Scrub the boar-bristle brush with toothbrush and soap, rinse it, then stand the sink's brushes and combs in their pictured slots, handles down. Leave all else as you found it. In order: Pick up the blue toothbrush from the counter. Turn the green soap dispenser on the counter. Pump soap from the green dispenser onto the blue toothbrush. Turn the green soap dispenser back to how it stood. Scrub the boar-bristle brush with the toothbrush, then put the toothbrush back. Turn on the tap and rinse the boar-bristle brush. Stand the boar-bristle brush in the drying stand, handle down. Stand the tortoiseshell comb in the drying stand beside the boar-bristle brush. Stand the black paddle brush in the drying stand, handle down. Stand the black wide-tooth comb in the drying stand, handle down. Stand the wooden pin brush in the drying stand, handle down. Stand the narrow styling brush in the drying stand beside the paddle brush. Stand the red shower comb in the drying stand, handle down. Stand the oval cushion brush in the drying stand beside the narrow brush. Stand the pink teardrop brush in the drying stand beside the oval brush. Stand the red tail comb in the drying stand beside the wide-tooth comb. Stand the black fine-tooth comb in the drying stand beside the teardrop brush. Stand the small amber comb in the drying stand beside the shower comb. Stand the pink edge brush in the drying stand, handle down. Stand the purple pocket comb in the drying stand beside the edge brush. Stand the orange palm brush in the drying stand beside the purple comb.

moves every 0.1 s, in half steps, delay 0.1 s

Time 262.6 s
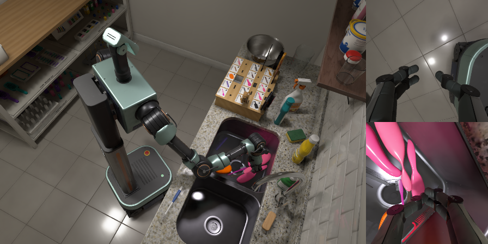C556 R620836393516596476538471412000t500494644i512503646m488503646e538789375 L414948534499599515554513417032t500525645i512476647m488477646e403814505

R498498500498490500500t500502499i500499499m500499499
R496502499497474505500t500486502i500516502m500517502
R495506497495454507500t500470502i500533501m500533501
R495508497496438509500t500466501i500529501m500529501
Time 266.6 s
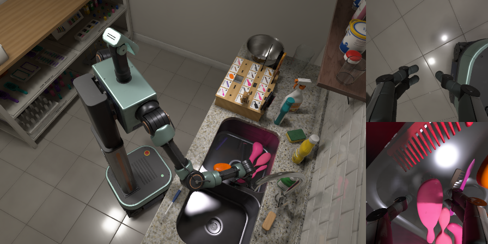C556 R611863387517598509450500587059t500462646i512538646m488538646e527787359 L414948534499599515554513417032t500525645i512476647m488477646e403814505

hold
Rt500505500i500495500m500495500
hold
Rt500505500i500495500m500495500
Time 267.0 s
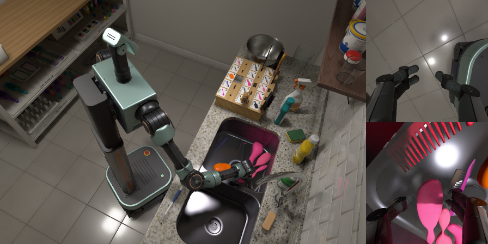C556 R611863387517598509450501587056t500463646i512536646m488536647e527787359 L414948534499599515554513417032t500525645i512476647m488477646e403814505

Rt500505500i500495500m500495500
Rt500505500i500495500m500495500
Rt500505500i500495500m500495500
Rt500505500i500495500m500495500
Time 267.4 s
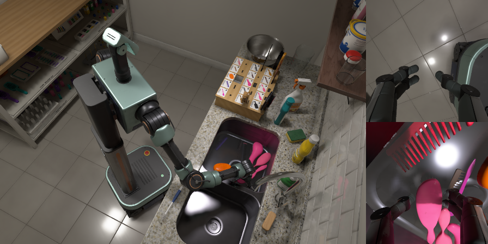C556 R611863387517598509450501587044t500469646i512530647m488531647e527787359 L414948534499599515554513417032t500525645i512476647m488477646e403814505

Rt500505500i500495500m500495500
Rt500505500i500495500m500495500
Rt500501500i500499500m500500499
Rt500509497i500494498m500493498
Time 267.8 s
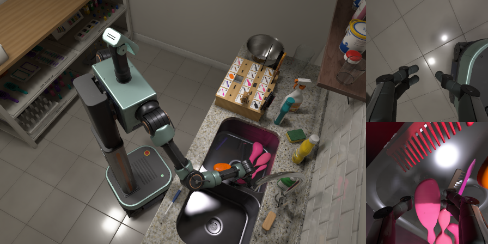C556 R611863387517598509450501587037t500473646i512526647m488527647e527787359 L414948534499599515554513417032t500525645i512476647m488477646e403814505

Rt500518494i500487496m500487496
Rt500524491i500482495m500482495
Ri500483495
hold
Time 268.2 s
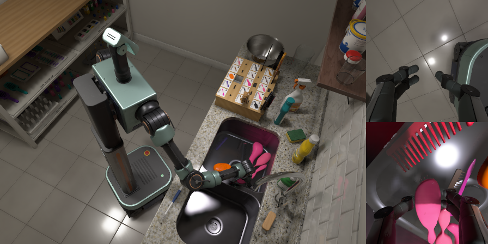C556 R611863387517598509450501587033t500475645i512526646m488527646e527787359 L414948534499599515554513417032t500525645i512476647m488477646e403814505

Rt500521492
hold
hold
R498482500
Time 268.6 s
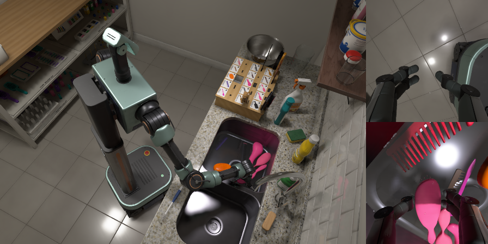C556 R611863387517598509450501587033t500475645i512526646m488527646e527787359 L414948534499599515554513417032t500525645i512476647m488477646e403814505

R498464500
R499442506
R499426516502502502500
R500408545507504503500
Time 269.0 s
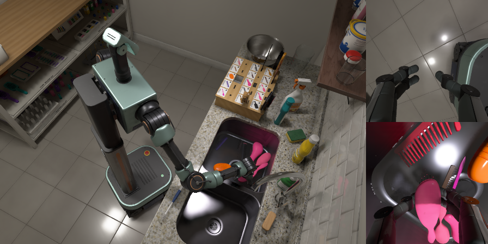C556 R611855388517598509450501587033t500475645i512526646m488527646e528784356 L414948534499599515554514417032t500525645i512476647m488477646e403814505

R500392569509504503500
R501384583509508503500
R503382585511512502500
R507380582512518500500
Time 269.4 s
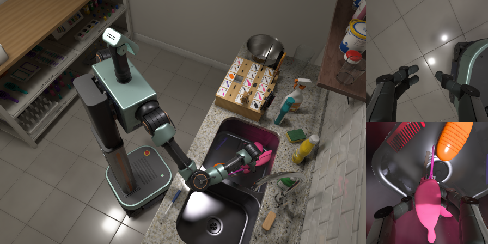C556 R612834402516598514455495589033t500475645i512526646m488527646e532778354 L414948534499599515554514417032t500525645i512476647m488477646e403814505

R512378577514526497500
R519382570517536495500
R526388562519544494500
R529390558519552494500
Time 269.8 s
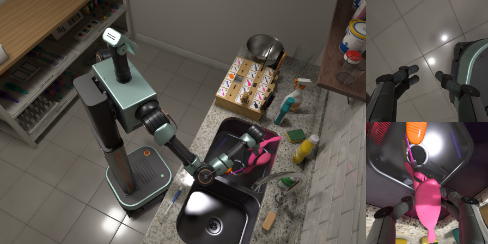C556 R616810417522595520474486595033t500475645i512526646m488527646e539777361 L414948534499599515554514417032t500525645i512476647m488477646e403814505

R532390553521558494500
R533392549523562494500
R533398545523562494500
R525414536522554496500
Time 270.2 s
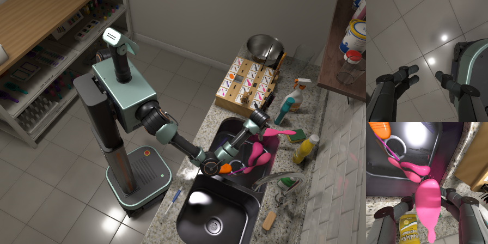C556 R623788428535591523513471595033t500475645i512526646m488527646e547777374 L414948534499599515554514417032t500525645i512476647m488477646e403814505

R517436527518542497500
R508466513509522496500
hold
hold
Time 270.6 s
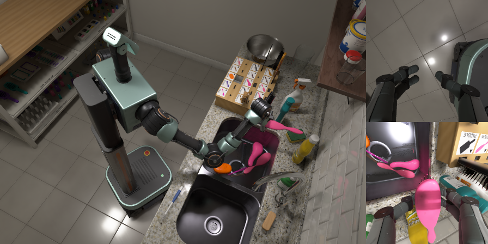C556 R627777432542588522535462586033t500475645i512526646m488527646e552776384 L414948534499599515554513417032t500525645i512476647m488477646e403814505

R498498498500500500500
hold
hold
hold
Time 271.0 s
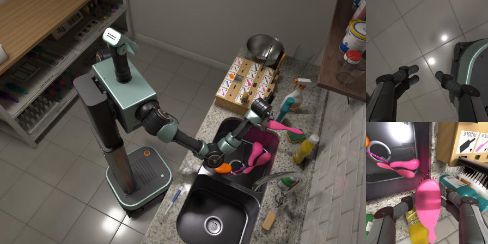C556 R627777432542588522535462585033t500475645i512526646m488527646e552776385 L414948534499599515554513417032t500525645i512476647m488477646e403814505

hold
R503480506506514499500
R508460513514532497500
R514438522522550496500
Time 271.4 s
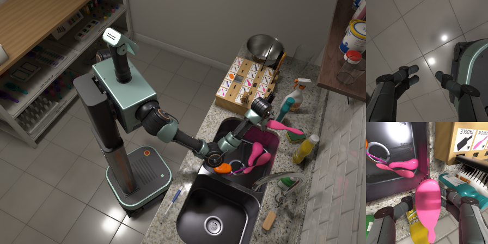C556 R628775433544587522540459582033t500475645i512526646m488527646e552776385 L414948534499599515554514417032t500525645i512476647m488477646e403814505

R517424527530562495500
R519418527533566492500
R519420527535566492500
R516428532537566493500
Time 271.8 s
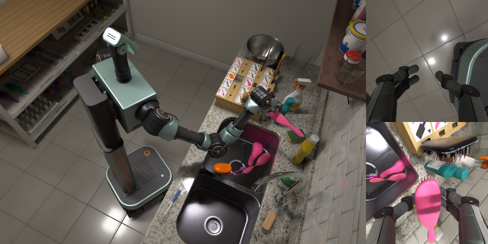C556 R633760438556581517567443548033t500475645i512526646m488527646e556773396 L414948534499599515554513417032t500525645i512476647m488477646e403814505

R513440538539566493500
R509450547539568493500
R506458556538568495500
R503462560538568495500
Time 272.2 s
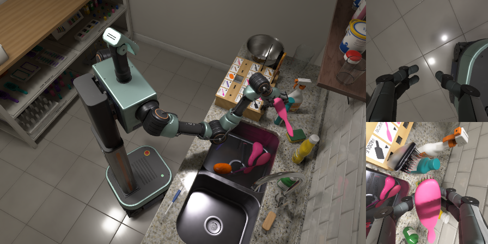C556 R636749445566575511575434503033t500475645i512526646m488527646e558769413 L414948534499599515554514417032t500525645i512476647m488477646e403814505

R501464561537568493500
R498466557537566491500
R498466557537566489500
R496468556534566488500
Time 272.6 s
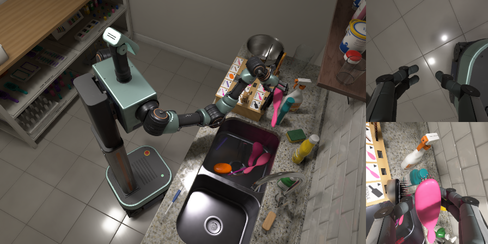C556 R637741458571570496557439445033t500475645i512526646m488527646e555764433 L414948534499599515554513417032t500525645i512476647m488477646e403814505

R492470556532564484500
R490472559532562476500
R490474557531558468500
R492482554530554462500
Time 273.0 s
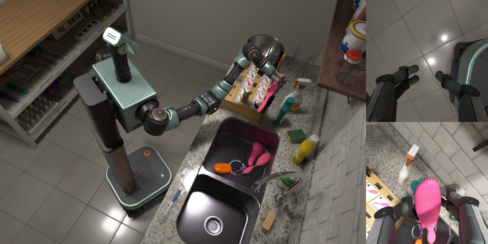C556 R637736470574563478518450415033t500475645i512526646m488527646e549756449 L414948534499599515554513417032t500525645i512476647m488477646e403814505

R495490552529548456500
R499504549528542452500
R502512544528536450500
R509520539529530450500
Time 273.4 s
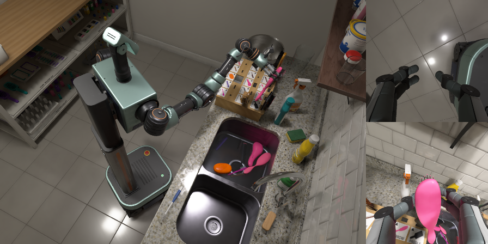C556 R636735481582545463476469408033t500475645i512526646m488527646e541755459 L414948534499599515554513417032t500525645i512476647m488477646e403814505

R518522533529524448500
R524528522526518455500
R526534511522510463500
R517534503514506479500
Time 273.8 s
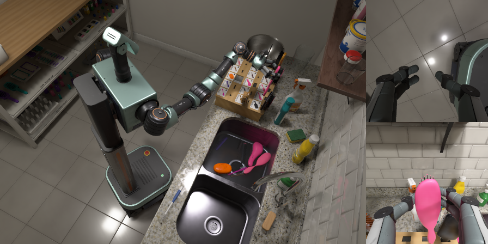C556 R641740487587523456455497411033t500475645i512526646m488527646e538757462 L414948534499599515554513417032t500525645i512476647m488477646e403814505

R506530497
R499516496502500498500
R497506496
hold
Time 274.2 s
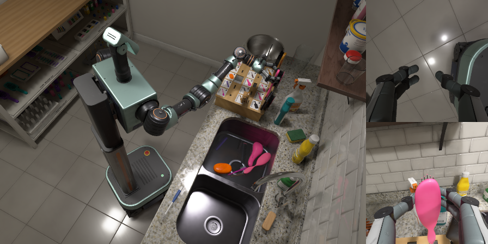C556 R642745488588519456454504411033t500475645i512526646m488527646e537759461 L414948534499599515554513417032t500525645i512476647m488477646e403814505

hold
hold
hold
R497496496
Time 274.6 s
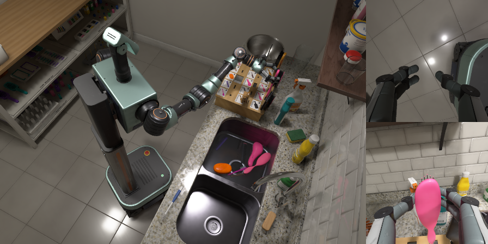C556 R642745488588519456454504411033t500475645i512526646m488527646e537760461 L414948534499599515554513417032t500525645i512476647m488477646e403814505

R499496494
hold
hold
hold
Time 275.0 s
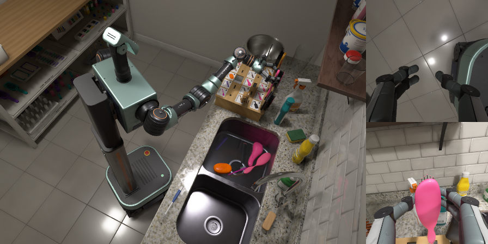C556 R642745487588519456454504411033t500475645i512526646m488527646e537760461 L414948534499599515554513417032t500525645i512476647m488477646e403814505

R497498496
R497502494500498502500
R497506494
R497508494500498502500
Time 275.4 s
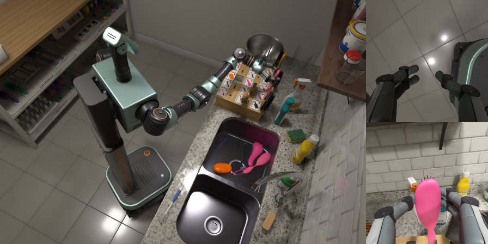C556 R642746487588520456455504411033t500475645i512526646m488527646e537761461 L414948534499599515554513417032t500525645i512476647m488477646e403814505

R497510494
R497510496
R497510496
R498510498
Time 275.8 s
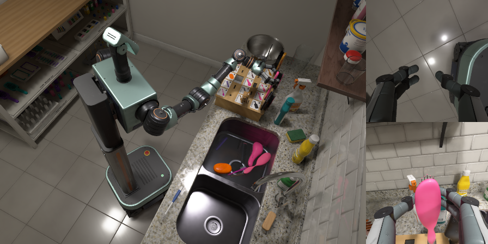C556 R642748487588521457455503411033t500475645i512526646m488527646e536763460 L414948534499599515554513417032t500525645i512476647m488477646e403814505

R500508498
hold
hold
R497498496
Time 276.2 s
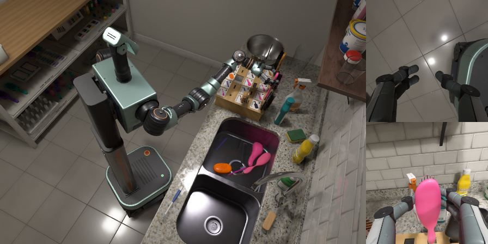C556 R642750487588521457455503411033t500475645i512526646m488527646e536763460 L414948534499599515554513417032t500525645i512476647m488477646e403814505

hold
hold
R498508498
R498522498
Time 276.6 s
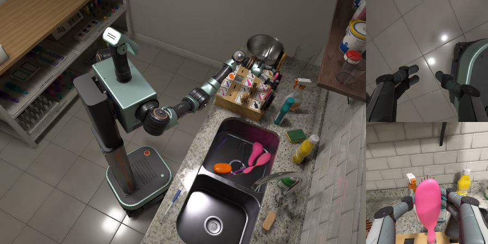C556 R642750487588521457455503411033t500475645i512526646m488527646e536764460 L414948534499599515554513417032t500525645i512476647m488477646e403814505

R500538498
R499544496
R499546496
R497546496
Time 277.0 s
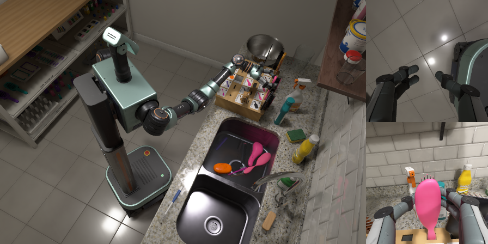C556 R642758487588521457455503411033t500475645i512526646m488527646e535767459 L414948534499599515554513417032t500525645i512476647m488477646e403814505

R498538498
R498532498
R500520498
R499514496t500516495i500487497m500487497
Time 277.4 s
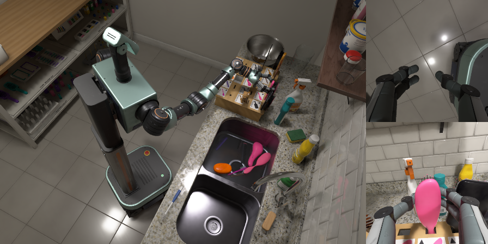C556 R642766487588521457455503411033t500475645i512526646m488527646e534770458 L414948534499599515554513417032t500525645i512476647m488477646e403814505

Rt500506498i500496499m500495499
R498502498t500499500i500501500m500501500
Rt500498500i500502500m500502500
R498498498t500497500i500503500m500503500
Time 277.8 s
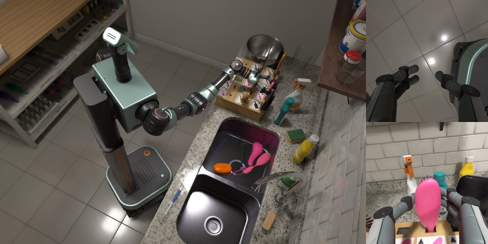C556 R642767487588521457455503411037t500474645i512527647m488528647e534770458 L414948534499599515554513417032t500525645i512476647m488477646e403814505

Rt500496500i500504500m500504500
Rt500492500i500506500m500506500
Rm500504500
Rm500502500
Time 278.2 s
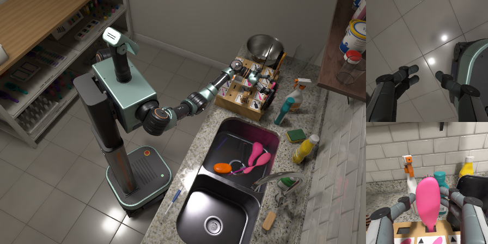C556 R642767487588521457455503411045t500469645i512531647m488532647e534770458 L414948534499599515554513417032t500525645i512476647m488477646e403814505

hold
hold
hold
hold
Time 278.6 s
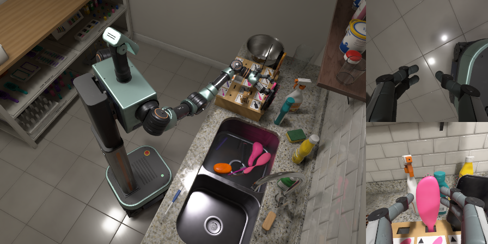C556 R642767487588521457455503411052t500465645i512534647m488534646e534770458 L414948534499599515554513417032t500525645i512476647m488477646e403814505

hold
R486494503502500500500
R471488509
R455484518
